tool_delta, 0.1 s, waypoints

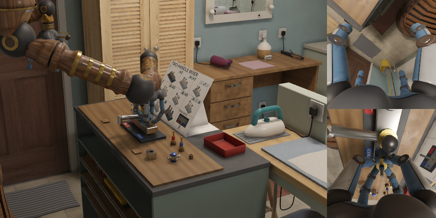R -69 783 1971, -1 100 2, 98 1 -19, 27, tips 0 -22 179, 24 0 178, 0 24 179, -23 0 178. L -577 601 2294, 0 100 0, 43 0 -90, 195, tips 0 110 179, 110 0 179, 0 -110 179, -110 0 179. Base. Camera 884, 0 35 94, 100 1 0

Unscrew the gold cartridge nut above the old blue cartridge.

R498503498505514440486t500517491i479500489m500478488r520500488 L500501500500500500500 B499499500
